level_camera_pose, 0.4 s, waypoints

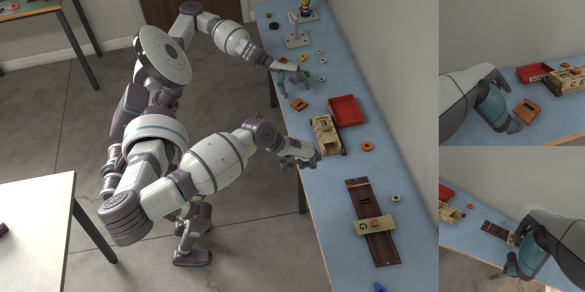R 70 1220 903, 0 100 0, 100 0 1, 15, tips 24 33 133, 26 83 136, 8 54 93. L 114 1453 1505, 25 88 -41, -97 20 -16, 50, tips 21 -10 153, 21 -106 155, 9 -54 92. Base. Camera 1510, -12 76 64, 99 16 0
R518805476500600500600500501015t500500500i500500500m500500500 L528863626525588459403520484050t500500500i500500500m500500500 B500500500

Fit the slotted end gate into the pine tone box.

R518805476500600500600500501014m500499500 L527864621538577448417504445050m500499499
